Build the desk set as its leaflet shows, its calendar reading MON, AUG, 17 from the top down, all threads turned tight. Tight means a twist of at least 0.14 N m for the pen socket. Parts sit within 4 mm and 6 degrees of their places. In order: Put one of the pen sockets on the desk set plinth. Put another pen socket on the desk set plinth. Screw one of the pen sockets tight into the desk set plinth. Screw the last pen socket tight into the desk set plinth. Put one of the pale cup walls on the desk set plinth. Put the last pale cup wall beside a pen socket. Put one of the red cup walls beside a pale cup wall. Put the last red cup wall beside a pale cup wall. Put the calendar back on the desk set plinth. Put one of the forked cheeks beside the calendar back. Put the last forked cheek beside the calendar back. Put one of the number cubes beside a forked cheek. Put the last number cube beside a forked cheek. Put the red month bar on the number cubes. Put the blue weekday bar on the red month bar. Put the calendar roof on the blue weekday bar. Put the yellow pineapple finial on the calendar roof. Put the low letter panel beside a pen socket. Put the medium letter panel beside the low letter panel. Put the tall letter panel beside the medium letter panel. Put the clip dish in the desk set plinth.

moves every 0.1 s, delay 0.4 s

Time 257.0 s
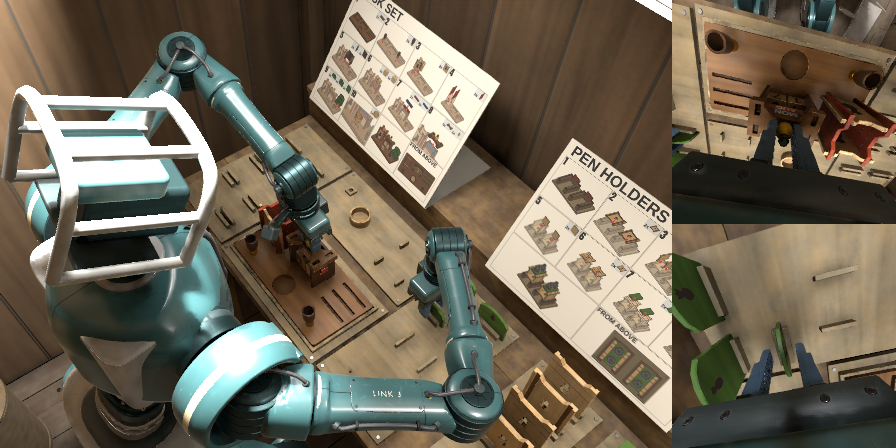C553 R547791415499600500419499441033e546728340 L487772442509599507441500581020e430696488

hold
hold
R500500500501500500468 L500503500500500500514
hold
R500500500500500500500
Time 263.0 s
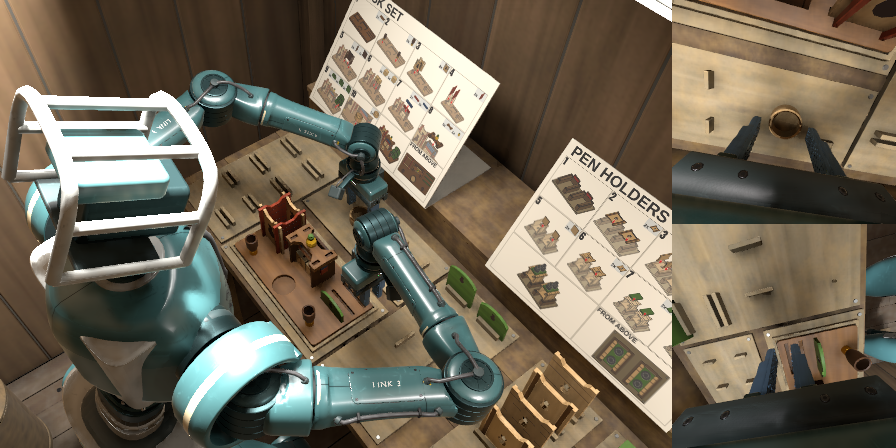C553 R521777413499600500420499441020e547724343 L513789476500600500441500581062e441713484

R553498494
R553500494
R552501494
R546502495
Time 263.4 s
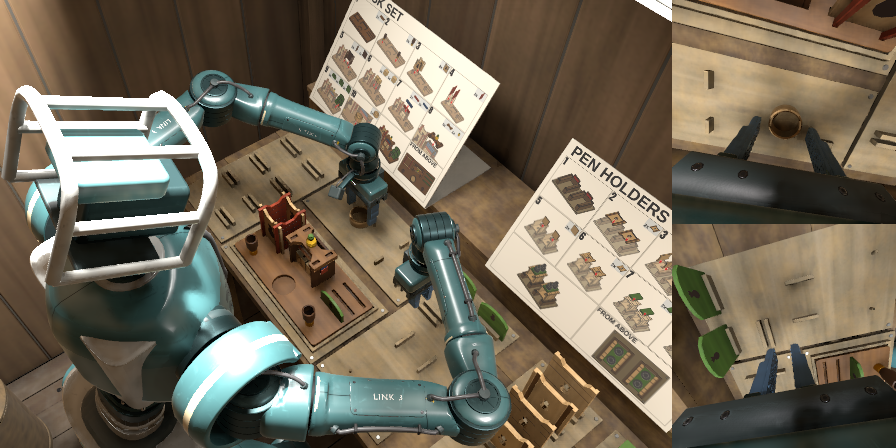C553 R545776411499600500420499441020e547722336 L513789476500600500441500581062e441713484

R538504496
R528506498
R519508498
R510505499
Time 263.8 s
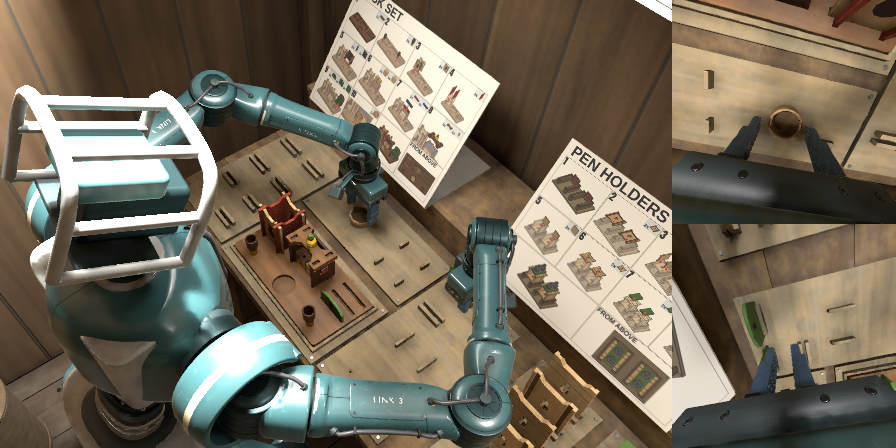C553 R566776408499600500420499441020e547721336 L513789476500600500441500581062e441713484

R503502500
hold
hold
hold
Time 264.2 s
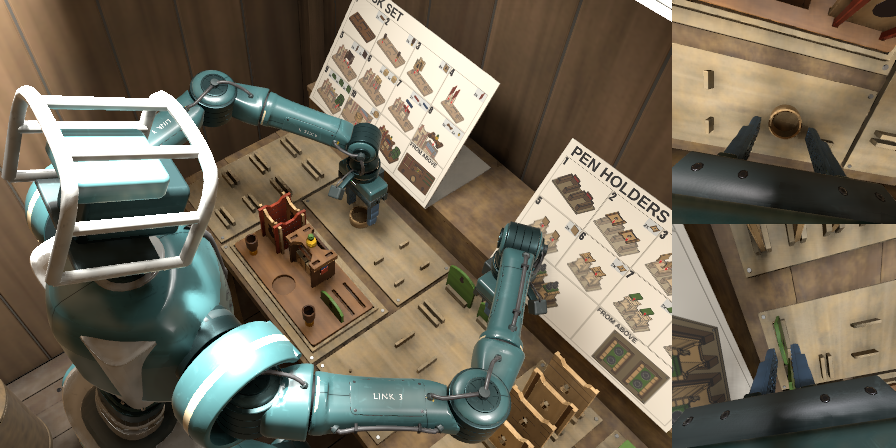C553 R575779407499600499420499440020e547722338 L513789476500600500441500581062e441713484

R500506501501500500500e500499499
R500511501
R500512501
R500512501
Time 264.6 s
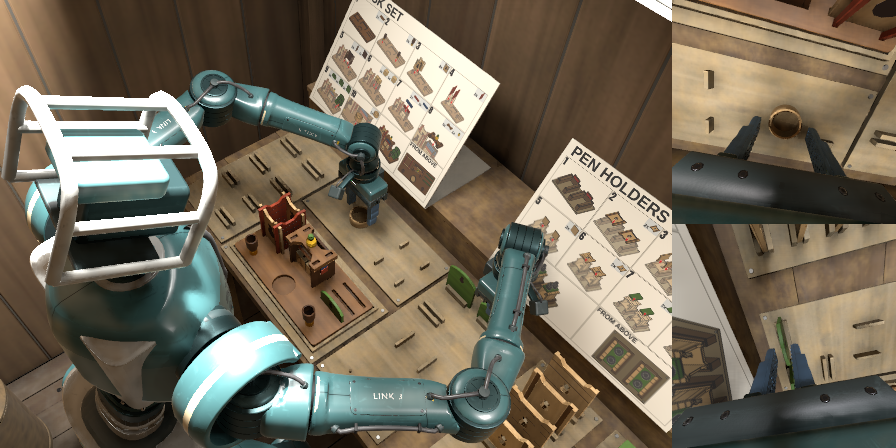C553 R575779407500600500420500440020e547722338 L513789476500600500441500581062e441713484

hold
R500502500
hold
R500500500
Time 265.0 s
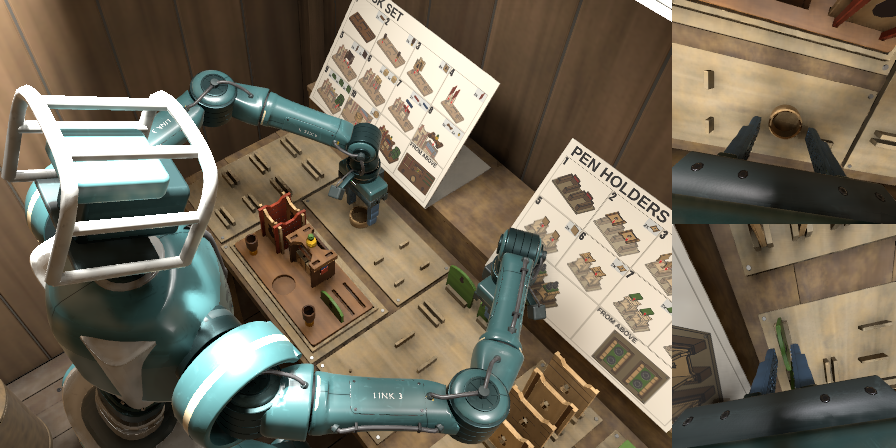C553 R575784408500600500420500441020e547723338 L513789476500600500441500581062e441713484

R500500500500500500480
hold
hold
hold
R499498500
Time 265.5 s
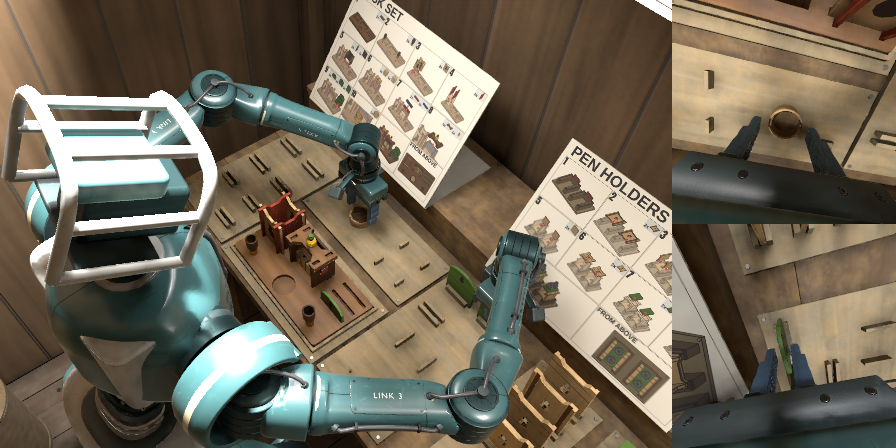C553 R575784408500600500420500440015e547724338 L513789476500600500441500581062e441713484

R498489500
R494480501
R477480504
R458485507
